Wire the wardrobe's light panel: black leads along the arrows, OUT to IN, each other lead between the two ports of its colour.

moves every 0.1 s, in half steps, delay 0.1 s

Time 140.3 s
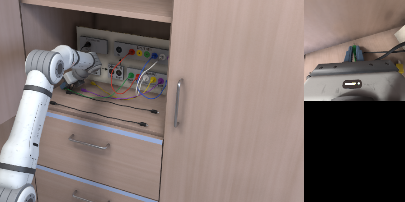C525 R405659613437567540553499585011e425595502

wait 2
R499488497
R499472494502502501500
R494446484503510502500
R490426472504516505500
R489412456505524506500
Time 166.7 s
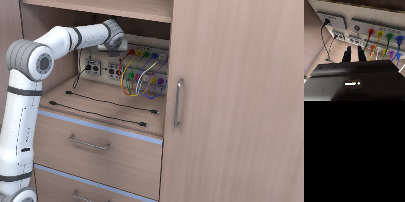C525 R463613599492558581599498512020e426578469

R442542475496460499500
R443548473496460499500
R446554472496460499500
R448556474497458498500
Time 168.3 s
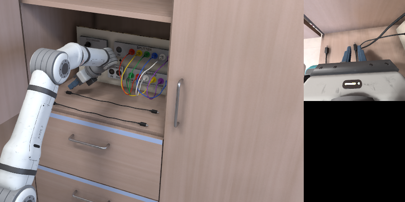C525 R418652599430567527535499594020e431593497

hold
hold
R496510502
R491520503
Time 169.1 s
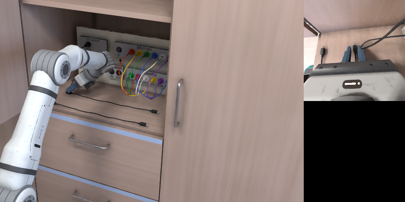C525 R416657600430567526534499594020e430595500

R498506499
hold
hold
R500500500500500500480
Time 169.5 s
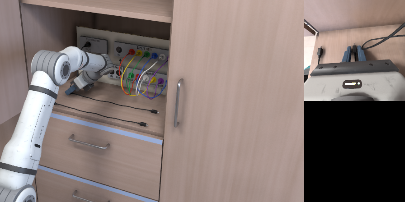C525 R415659601430567526534499594020e430595500

hold
hold
hold
hold
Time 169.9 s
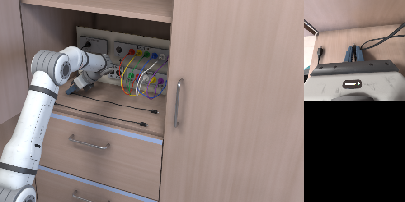C525 R415660601430567526534499594011e430595500

hold
R501486498499502502500
R503472492499506502500
R503466478498514506500
R505470465496524509500
R511478459494532513500
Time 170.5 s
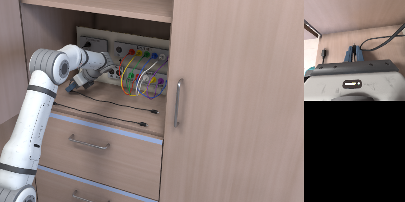C525 R415656600430566527537500593011e430592497

R513482460494534515500
R520486468494536515500
R523488477493536514500
R527488489493536514500
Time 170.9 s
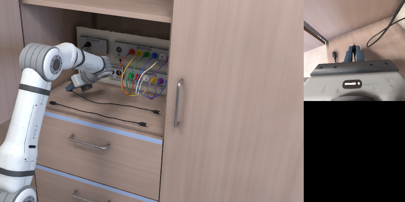C525 R417652592431560541557509582011e428585484

R532488500493536514500
R534488511494536515500
R534490518494538515500
R533490526493538514500
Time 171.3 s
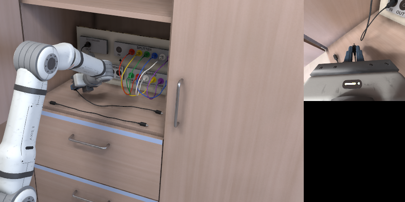C525 R424649591439555557576521561011e427582478

R531490529493536514500
R529490532494536515500
R527492535495536514500
R522492535494538513500
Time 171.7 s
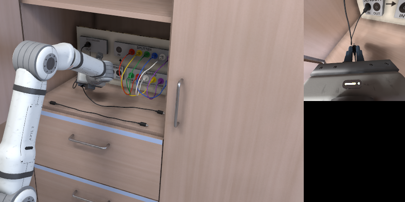C525 R431647597450552569587533537011e427581477

R519492535493538514500
R517492536494536515500
R517494536494536515500
R517494536493536514500
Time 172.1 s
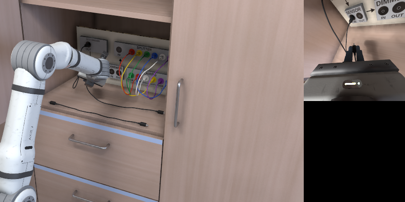C525 R435645604465551578589544511011e426581478

R517492536493536514500
R516494540494536513500
R516496543494536513500
R501496544495528511500
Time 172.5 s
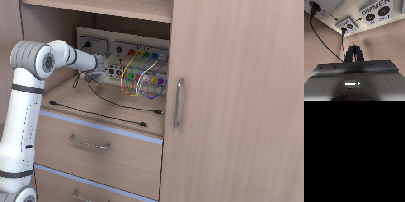C525 R439644612480553583583553486011e424582480

R486496549497518508500
R478498553
R482500554
R494500544
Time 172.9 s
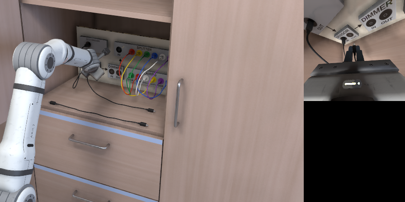C525 R437643623489554583577557472011e423585487

R502500533
R503498517
hold
hold
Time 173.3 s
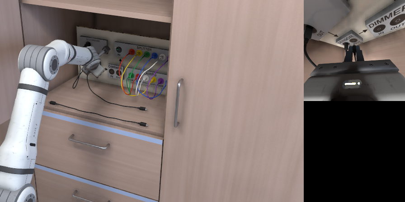C525 R436644630489554583577558472011e424589493

hold
R503500507
R505498511
R506500516
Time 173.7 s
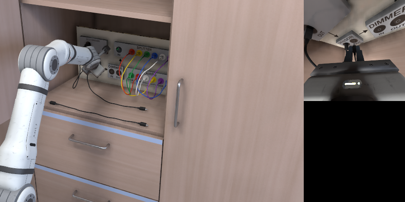C525 R436643630489554583577558473011e424589494

R506500516
R506502516
R504500515503500499500
R504502515503502499500
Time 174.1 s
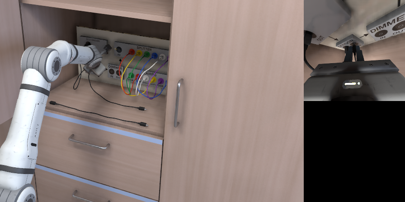C525 R437643633489554583577558473011e424591496

R504502512
R504502512
hold
hold
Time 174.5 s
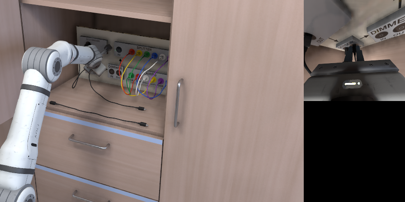C525 R438643634489554584577558473011e425592497

hold
hold
R501500506
R500498500500500500500
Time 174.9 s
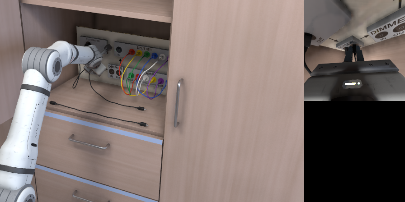C525 R438643634489554584577558473011e425592497

R501498498
hold
hold
R501498498500500500510
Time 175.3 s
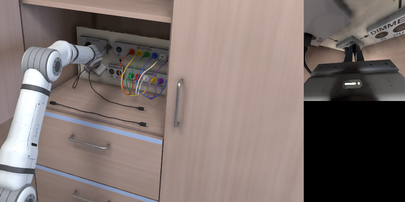C525 R438643634489554583577558473011e425592497

R501498498500500500509
hold
hold
hold
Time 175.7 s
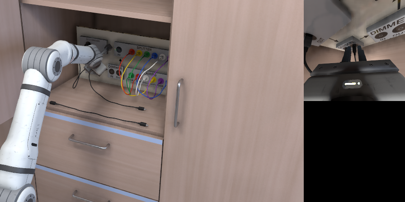C525 R438643634489554583577558473020e425591497

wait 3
R501496496
R503492492
R505484482
R508480474
R511478456498506499500
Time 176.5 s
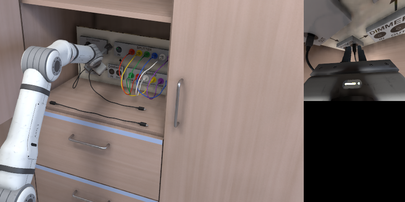C525 R438642632489554583577558473020e425590495

R514484441493512495500
R516490424490520490500
R517500412488528489509
R516510409485530490500
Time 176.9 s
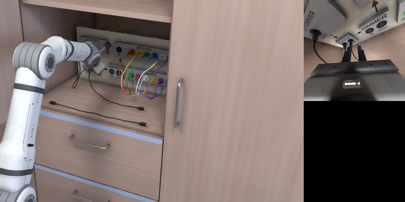C525 R441638621498558582576554464020e422584485

R519514413484530489500
R523520414484532489500
R526524409485534487500
R534526405483534486500
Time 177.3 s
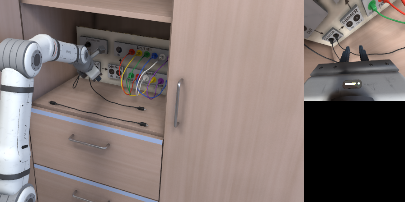C525 R446641602520565573570543443029e418578471

R540528406483536486500
R551528409482536487500
R557528413482536487500
R568526423482536487500
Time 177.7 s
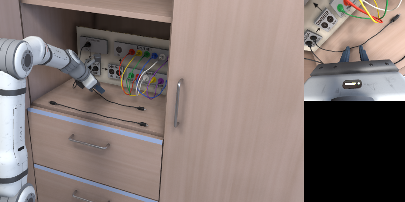C525 R454647583543569558556530423029e415576462

R578520437481536485500
R590516458480536486500
R597510479482534487500
R597508497484532489500
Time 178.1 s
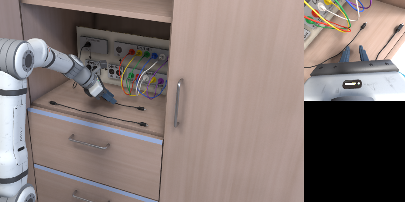C525 R468651570560570539539516409029e417576464

R591502509486530488500
R572500516490524490500
R549500514493514493500
R524498507495506497500
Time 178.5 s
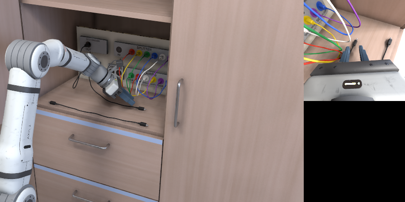C525 R489652571572568514517503401029e423581478

hold
hold
hold
R510508500501500498500
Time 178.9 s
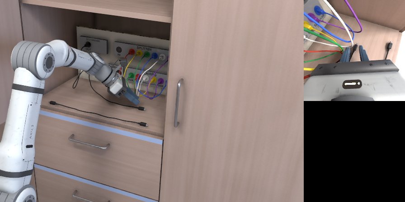C525 R492652572574567511514501401029e424583481

R520516499
R523526499
R518530498
R510528500
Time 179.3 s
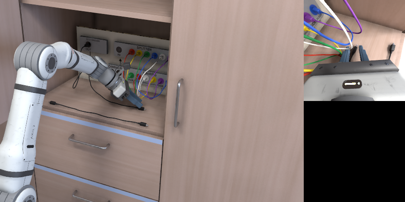C525 R495655572574566511514501401029e425584483

R504520501
hold
hold
hold
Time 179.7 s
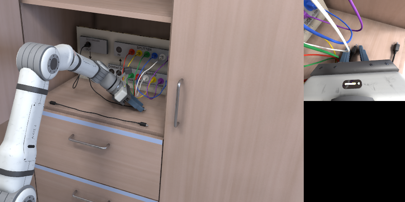C525 R497659572574566511514501401029e427584484

R498500499500500500471
hold
hold
hold
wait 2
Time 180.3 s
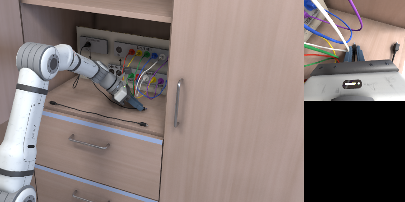C525 R497659572574566511514501401012e426584484

hold
hold
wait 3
R496488499
R486474495500496500500
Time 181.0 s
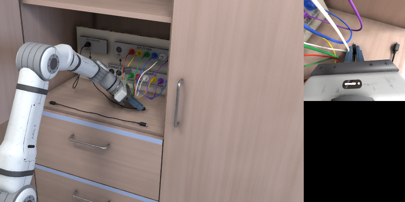C525 R497659572574566511514501401011e426584484

R460466484500486500500
R434468476500478500500
R408474478500470500500
R396482489500464500500
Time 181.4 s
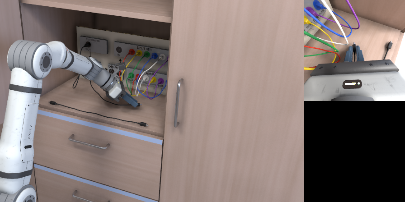C525 R489653569573566518523501403011e422580476

R394486509500460500500
R399488530499460502500
R411490555499460502500
R424490571502460501500
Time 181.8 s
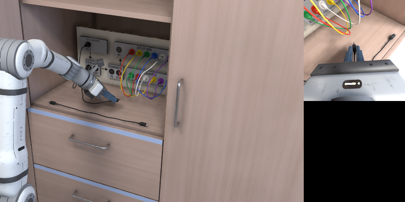C525 R467650570566566537549501413011e415576463

R442490584502458501500
R459488591500458500500
R477486596500460500500
R489486600502460501500
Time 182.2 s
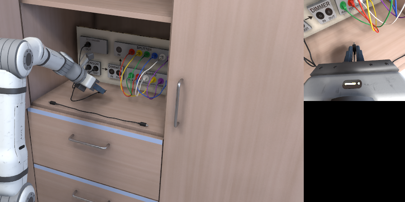C525 R454648586552566554572501431011e415577468

R502484603502460501500
R509484606502460501500
R516486601501466498500
R518490590501474498500
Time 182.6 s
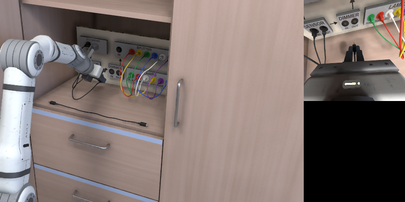C525 R452645607534566567589501454011e418582480

R516494565502486501500
R513498541502494501500
R507498517
hold
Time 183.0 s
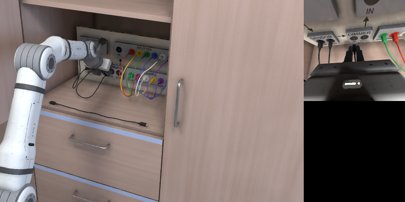C525 R455643621525566571594501465011e422587491

hold
hold
R502498504
R505498511
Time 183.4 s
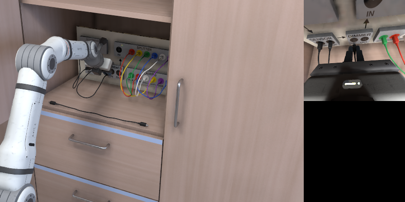C525 R455643622525566571594501466011e422588491

R507500515498500499500
R507500517
R506500516
R507500515
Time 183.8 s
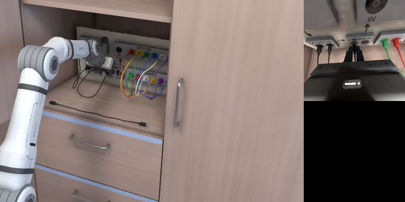C525 R456643625526566570594500466011e423590494

R507502515503500499500
R505502513
hold
hold
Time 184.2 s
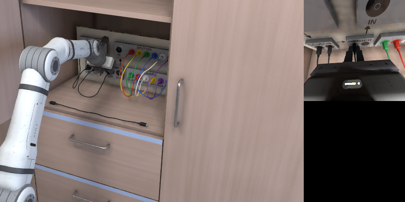C525 R457643627525566570594500466011e424591496

R502500504
R501498498500500500500
hold
R499498497
hold
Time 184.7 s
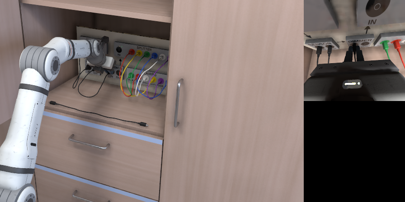C525 R457643627525566570594500466011e424590495

hold
R499498497500500500510
R499498497500500500509
hold
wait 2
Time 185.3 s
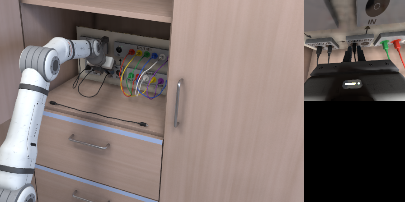C525 R457643626525566571594500466020e423590495

hold
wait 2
R499494497
R497488493
R495480487
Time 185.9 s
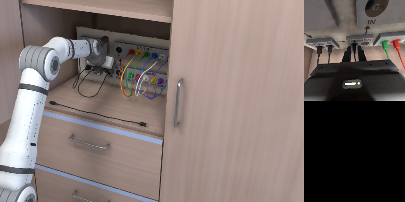C525 R457642626525566570594500466020e423590495

R492474480500498500500
R485476473500492500500
R479482466500486500500
R470494462500476500500
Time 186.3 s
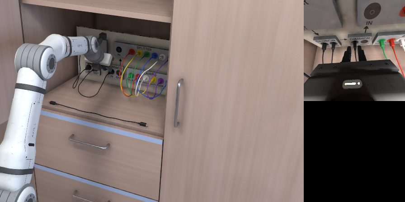C525 R454638621523566572595500470020e422587490

R464504458500466500500
R460512456500462500500
R460512456500460500500
R459514454500460500500
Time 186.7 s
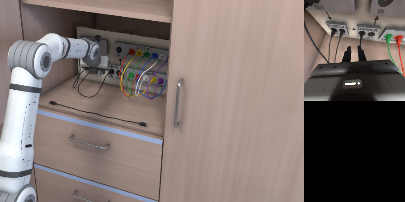C525 R447639612505566575600500493020e422582481

R459514454500460500500
R459514454500458500500
R459512454500458500500
R459514454500458500500
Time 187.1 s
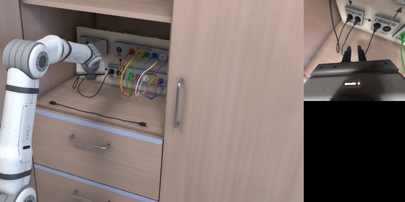C525 R438642602483566573597499523020e422580474

R459512454500460500500
R457514456499460502500
R457514456497460501500
R458514459498458499500
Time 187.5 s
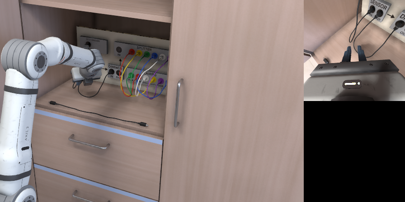C525 R430645593463566565587500550020e422579471

R456514458500458500500
R456514458500460500500
R456514458500460500500
R455514459500460500500
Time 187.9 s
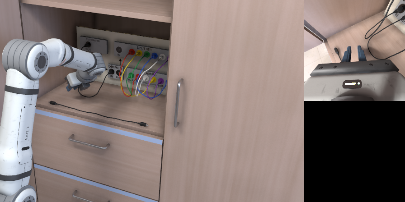C525 R421648584446566552568499573020e423579471

R455514459499460502500
R458514462499462502500
R463512465500466500500
R471508475500474500500
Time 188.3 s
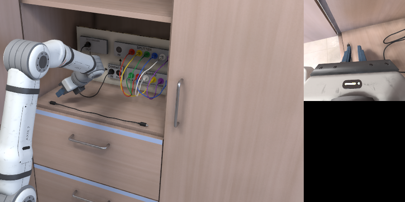C525 R412651575433566534545499589020e423579473

R481504485500484500500
R493502493500492500500
R498500496
hold
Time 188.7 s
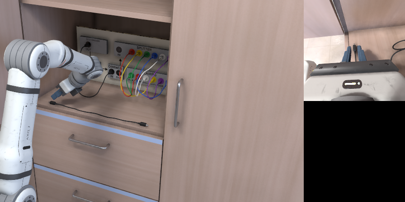C525 R408652572430566527535499594020e423580474

hold
R493510503498500499500
R489520505498498499500
R485528507
R487530505
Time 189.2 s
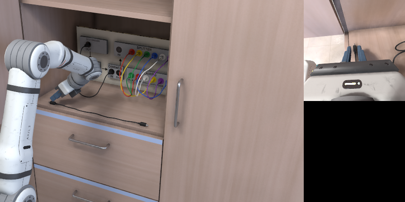C525 R407654573430567526534499594020e423580475

R489526505
R493516503
R497508501
hold
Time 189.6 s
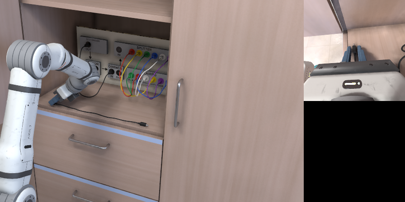C525 R405659574430567526534499594020e423581478

hold
R500500500500500500480
hold
hold
hold
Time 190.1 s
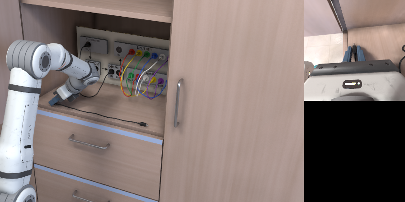C525 R405660574430567526534499594012e423581478

hold
hold
R503484502
R508470506500506500500
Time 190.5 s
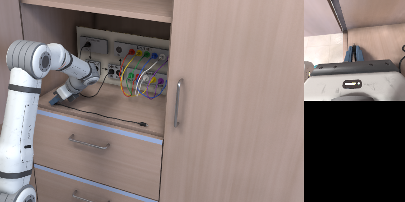C525 R405660574430567526534499594011e423581478

R521460512500516500500
R534460521500528500500
R544466528500536500500
R549472531500540500500
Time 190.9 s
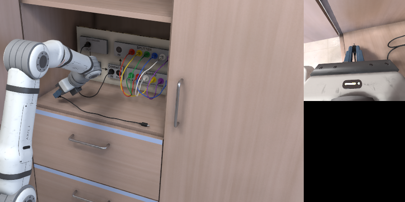C525 R410652577435567535547500588011e422580474

R549476534500540500500
R549478534500540500500
R551480532500540500500
R551480532500540500500
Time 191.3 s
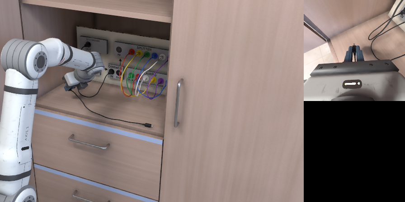C525 R420647584447567553571500571011e422579471

R551482535500540500500
R549484534500540500500
R551484532501540498500
R551482532501540498500
